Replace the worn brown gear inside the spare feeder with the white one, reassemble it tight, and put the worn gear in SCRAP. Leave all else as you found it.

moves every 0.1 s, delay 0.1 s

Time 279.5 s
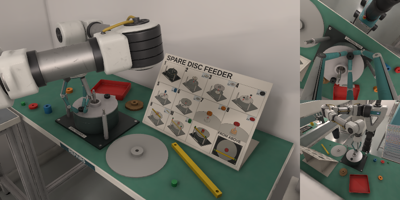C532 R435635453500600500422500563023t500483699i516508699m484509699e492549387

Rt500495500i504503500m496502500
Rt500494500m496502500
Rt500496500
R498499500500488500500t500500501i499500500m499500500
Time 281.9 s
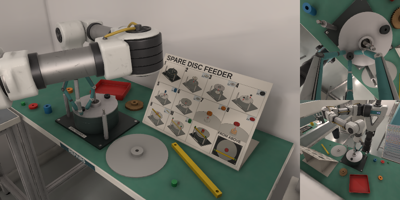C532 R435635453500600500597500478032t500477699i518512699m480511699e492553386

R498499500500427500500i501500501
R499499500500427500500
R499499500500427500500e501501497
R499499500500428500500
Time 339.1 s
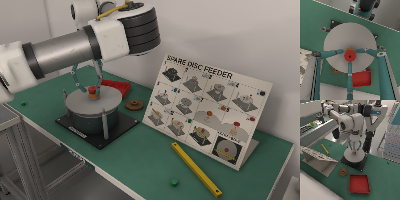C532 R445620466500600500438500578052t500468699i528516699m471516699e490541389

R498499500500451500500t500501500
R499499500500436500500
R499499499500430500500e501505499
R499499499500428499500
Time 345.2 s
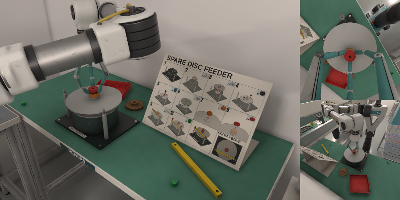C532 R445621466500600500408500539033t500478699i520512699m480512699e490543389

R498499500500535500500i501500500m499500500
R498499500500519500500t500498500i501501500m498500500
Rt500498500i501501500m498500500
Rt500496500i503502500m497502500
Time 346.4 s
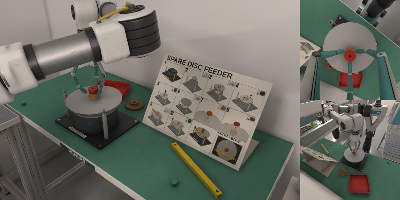C532 R445621466500600500414500551050t500469699i527516699m473516700e490543389

R499499500500428500500
R498499500500428500500
R498499500500427500500
R498499500500427500500
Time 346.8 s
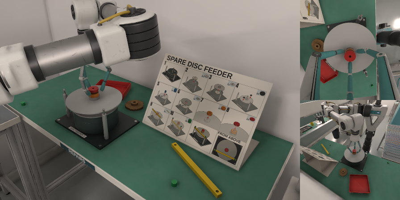C532 R445621466500600500404500471050t500469699i527516700m473516700e490545390

R499498499500427500500
R499499499500428500500e502505497
R499499500501428500500
R498499500501427500500
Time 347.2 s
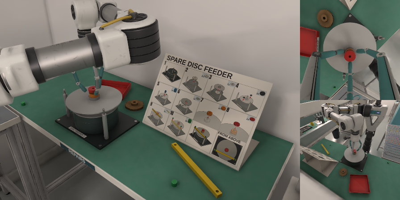C532 R445621466500600500457500410050t500469699i527516700m473516700e491547390

R498499500501427500500
R498499500500427500500e501503499
R499499500500428500500
R499499500500428500500
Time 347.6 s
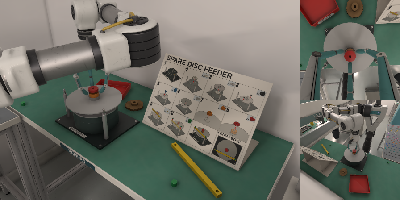C532 R445621466500600500539500408050t500469699i527516700m473516700e491549389

R498499500500428500500
R499499500500427500500
R498499500501427500500
R498499499501427500500
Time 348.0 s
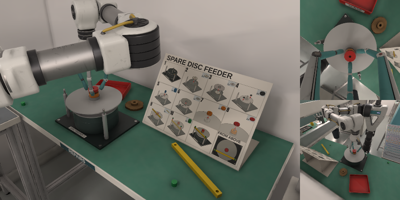C532 R445621466500600500594500467050t500469699i527516700m473516700e491550390

R498499499500427500500e501502498
R499499499500428500500
R499499500500428500500
R498499500500428500500
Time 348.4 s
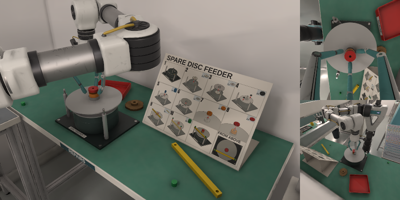C532 R445620466500600500588500548050t500469699i527516700m473516700e491551390

R499499500500428500500t500501500i499499500m502499500
R498499501500436500500t500505500i496497500m504497500
R498499500500449500500i496497500m504497500
R498499500500467499500t500505500i496497500m504497500
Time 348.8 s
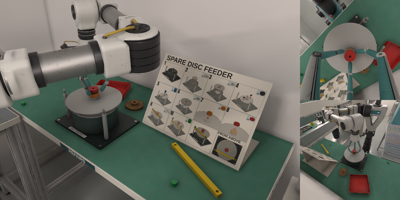C532 R445620466499600500525500597046t500471699i526515700m475515700e491553390

R499499499500483499500t500505500i495497500m505497500
R498499500500493500500t500501500i499499500m501499500
Rt500505499i493496498m507496498
Rt500510497i487492495m514492495
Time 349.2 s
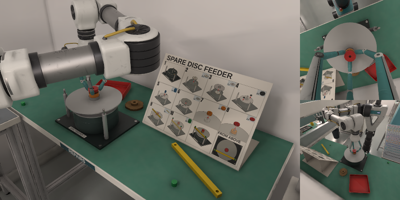C532 R445621466500600500496500600036t500476700i521512700m478512700e491554390

Rt500514495i482490493m519490493
R498498499500509500500i482490494e501496497
R499498499500530499500t500513496i483489494m518489494
R499498500500552499500m518488494
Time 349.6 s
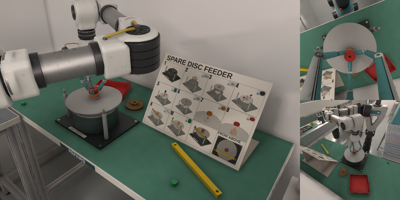C532 R445621466499600500498500600033t500478698i519512699m480512699e491553390

R498498500500565500500i482489493m518487493
R498498500500570500500t500514496i481489493m518487493
R498498500500572500500m519487493
R498498500500573500500e501496497
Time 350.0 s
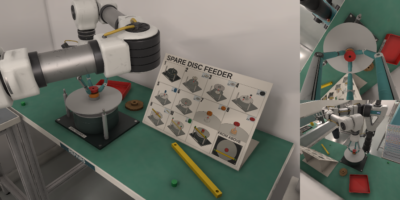C532 R445621466500600500559500581033t500478698i520511699m480512699e491552390

R498498500500573500500
R498498500500573500500
R498498500500573500500
R498498500500573499500e500494498
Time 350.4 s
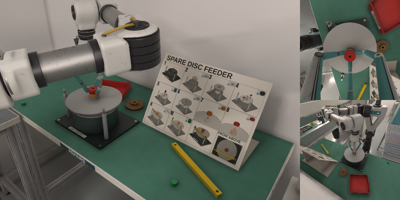C532 R445621466499600500599501510033t500478698i519511699m480512699e491551390

R498498500500573499500
R498498500500572500500
R498498500500572500500m518486493
R499498500500573500500e501496498
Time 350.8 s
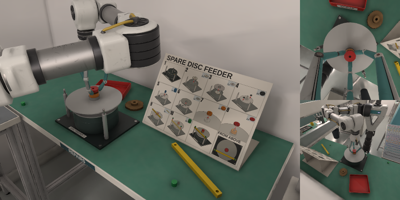C532 R445621466500600500574500433033t500478698i520512699m480512699e491549390

R498498500500573500500
R498498500500573500500
R498498500500573500500
R498498500500573499500e500494498
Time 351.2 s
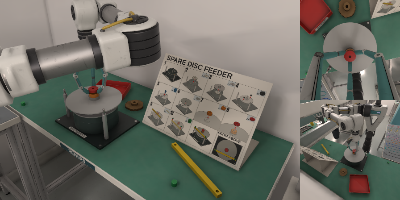C532 R445621466500600500500500400033t500478698i520512699m480512699e491548390

R498498500500573499500
R499498500500572500500
R499498500500572500500
R499498500500573500500e499493499
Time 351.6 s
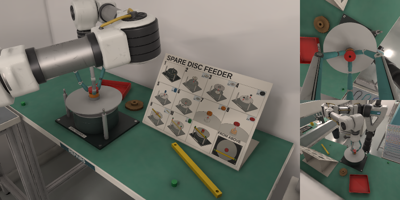C532 R445621466500600500433500426033t500478698i520511699m480511699e490546390

R499498500500573500500
R499498500500573500500
R499498500500573500500
R499498500500568500500t500508498i488493496m511491496
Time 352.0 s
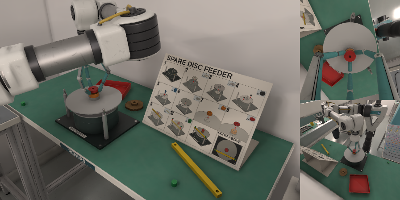C532 R445621466500600500401500511033t500478698i519511699m480512699e490544389

R498498500500558500500t500501500i498499500m502498500
R498498499500543500500t500499500i501500500m499500500e500494497
R499498499500525500500t500499500i501501500m499501500
Rt500499500i501501500m498501500
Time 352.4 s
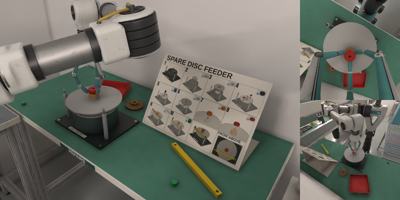C532 R445621466500600500430500572035t500476699i521512699m479512700e490543389

R498499500t500498500i502502500m498500500
Rt500493500i506504500m493503500
Rm494503500
Rt500495501i504502500
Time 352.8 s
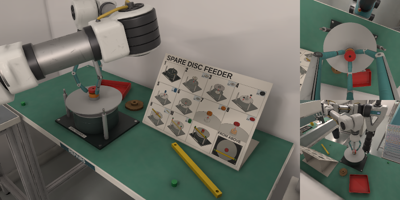C532 R445621466500600500438500578040t500474699i523513699m477513700e490542389

R499499500500490500500t500499501i501500500m501500500
R499499500500468500500m501499500
R499499500500447500500
R498499499500434500500
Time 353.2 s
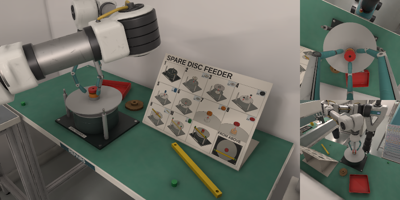C532 R445621466500600500429500570051t500468700i528516699m473516700e490542389

R498499499500429499500
R498499499500428499500e502505498
R498499500500427500500
R498499500500427500500
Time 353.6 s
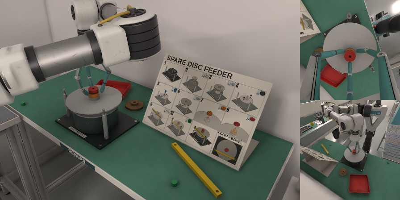C532 R445621466500600500400500500051t500468700i528516699m472515700e490545389

R499499500500427500500
R499499500500428500500
R499499500500428500500e501505499
R498499500500428500500
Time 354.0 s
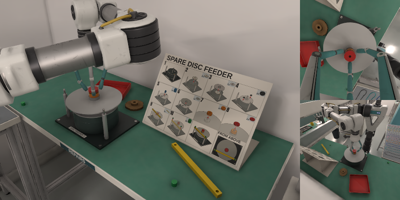C532 R445621466500600500426500433051t500468700i528516699m472515700e491547390

R498499500501427500500
R498499499501427500500
R499499499501427500500
R499499500500428500500e501505499
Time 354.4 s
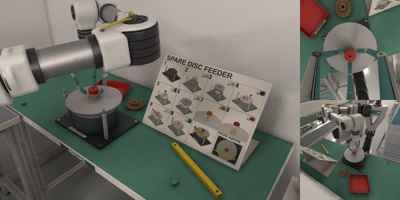C532 R445621466500600500511500401051t500468700i528516699m472515700e491549390

R499499500500428500500
R498499500500428500500
R498499500500427500500
R499499500500427500500e501502498
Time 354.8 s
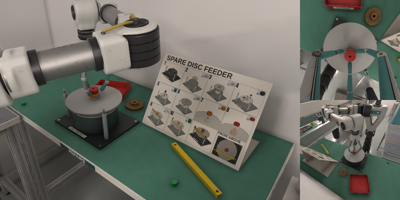C532 R445621466500600500581500441051t500468700i528516699m472515700e491550390

R499499500500427500500
R498499500500427500500
R498499499500428500500
R498499500500428500500
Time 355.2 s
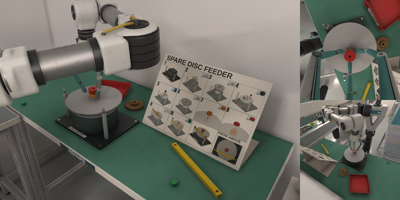C532 R445621466500600500598500521051t500468700i528516699m472515700e491551390

R499499500500428500500
R499499500500427500500
R498499500500432500500t500505500i496498500m505498500e501501498
R498499500500443500500i491495500
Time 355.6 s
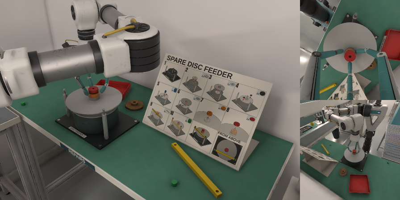C532 R445621466500600500550500587051t500468700i528516699m472515700e491553390

R498498500500459500500t500505500m505498500
R498498500500477500500t500505500i496498500m504497500
Rt500501500m501499500
Rt500504498i494496498m506496498
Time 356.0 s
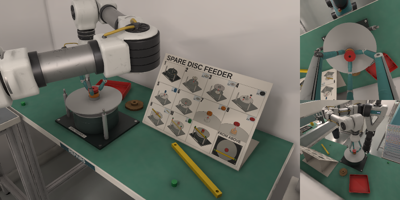C532 R445621466500600500498500600037t500475700i520512700m478513700e491553390

Rt500509497i488492496m512493496
Ri488492496m512493496
R499499499500502500500t500510497i486491495m513492495
R499499499500521500500m513492496
R499499499500544500500
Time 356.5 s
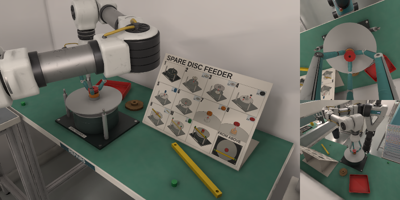C532 R445621466500600500496500600033t500477699i519512699m480512699e491553390

R498499499500561500500t500509498
R498499500500569500500
R498499500500571500500e500496499
R498499499500573500500t500510497i484490494m514489495
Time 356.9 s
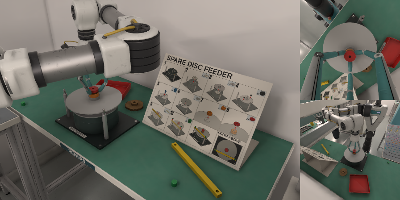C532 R445621466500600500543500590033t500477698i519512699m480513699e491553390

R498499499500573500500
R498499499500573500500t500512496i482489493m516488494
R498499500500572500500t500514496i480488492m518487493
R498499500500572500500e500496499
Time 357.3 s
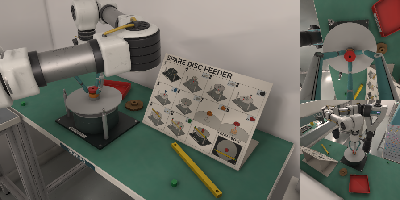C532 R445621466500600500596500529033t500477698i519512699m480512699e491551390

R498498500500573500500i480488493
R498498500500573500500
R498498500500573500500
R498499500500573500500e501494498
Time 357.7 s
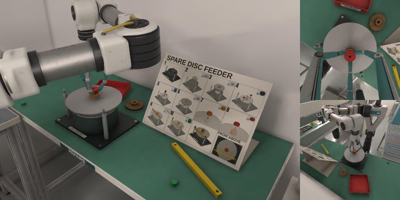C532 R445621466500600500586500448032t500477698i519512699m481512699e491550389

R498499500500573500500
R498498500500573500500
R498498500500572500500
R498498500500572500500
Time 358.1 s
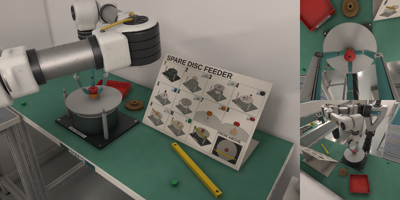C532 R445621466500600500508501400032t500477698i519512699m481512699e491548389

R498499500500573500500
R498499500500573500500m517486493e499493499
R498499500499573500500
R499498500499573500500
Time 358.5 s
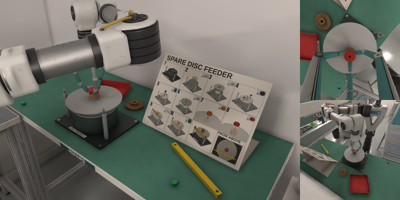C532 R445621466500600500432500427032t500477698i519512699m480512699e491547389

R499498500500573500500
R499499500500573499500
R499499500500572499500
R499499500500571500500t500511497i484490494m514489495e500493497
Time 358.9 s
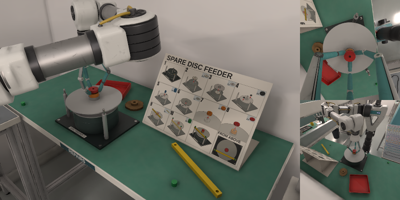C532 R445621466500600500400500502032t500477698i518512699m480511699e490545389

R499498500500562500500t500504499i494496498m506496498
R499498500500550500500t500499500i501500500m499500500
R499499500500532500500t500499500i501501500m499500500
Rt500498500i501501500m498500500
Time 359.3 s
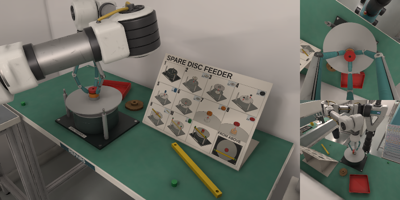C532 R445621466500600500427500568034t500476698i520512699m480513699e490542390

Rt500498500i501501500m498500500
Rt500495500i505503500m495502500
Rt500494500i507504500m494503500
Rt500495501i506503500
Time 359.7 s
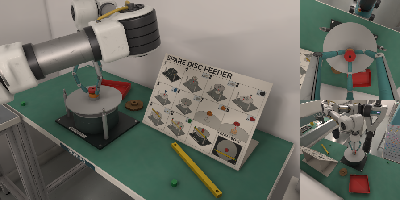C532 R445621466500600500438500578041t500473698i522514699m477513699e490542389

R498499500500497500500t500499501i502500500m499501500
R498499500500478500500t500500501
R499499500500457500500
R499499500500441500500
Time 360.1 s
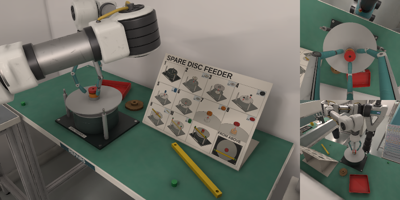C532 R445621466500600500433500574050t500469699i527516699m473516699e490543389

R499499499500435500500
R498498499500433500500
R498499500500432500500e501504499
R498499500500431499500
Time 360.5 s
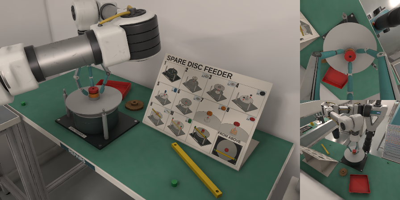C532 R445621466500600500403500522050t500469700i527516699m473516699e490545389

R499499500500431499500
R498498500500431500500
R499499500500432500500
R499499500500432500500
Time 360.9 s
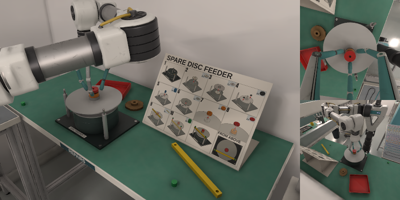C532 R445621466500600500421500438050t500469700i527516699m473516699e490546390

R498499499500432500500e502504497
R498499499500432500500
R498499499500432500500
R499499500500431500500
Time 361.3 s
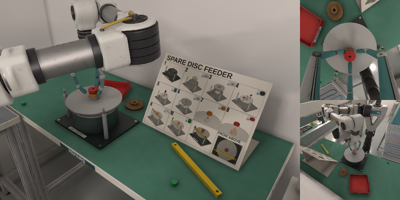C532 R445621466500600500488500401050t500469700i527516699m473516699e491548390

R499499500500431500500
R499499500500431500500e502503496
R498499500500432500500
R498499500500432500500
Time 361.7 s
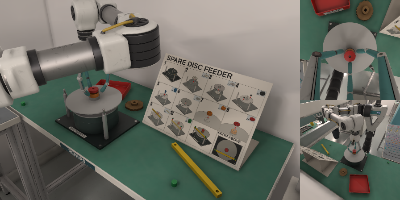C532 R445621466500600500563500422050t500469700i527516699m473516699e491550390

R498499500500432500500
R499499500500432501500
R499499500500431501500
R499499500500431500500
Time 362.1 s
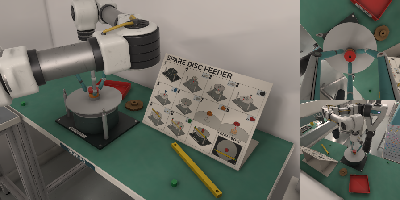C532 R445621466500600500599500489050t500469700i527516699m473516699e491551390

R498499500500433500500t500503500i498499501m501499501e501501498
R498499500500442500500t500505500i493496501m506496501
R498499500500454500500t500505500i496498500m508495500
R499499500500471500500t500505500i495497500m505497500
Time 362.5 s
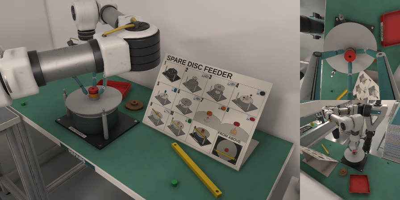C532 R445621466500600500579500561045t500472700i525514700m474515700e491552390

Rt500505500i496498500m501500500
Rt500504499i493496498m506497498
Rt500508497i488492496m512493496
Rt500510496i485490494m515491495
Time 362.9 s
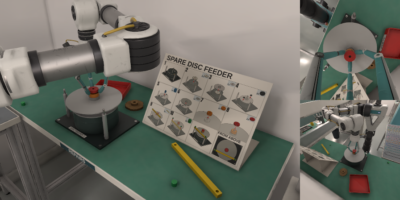C532 R445621466500600500562501579036t500476700i521513700m479512700e491552390

Ri486490495m514492496
R498498499500512500500t500514496i481487493m518490494
R498498499500532500500t500515496i480486493m520489493
R498498499500552500500i480486492m519488493
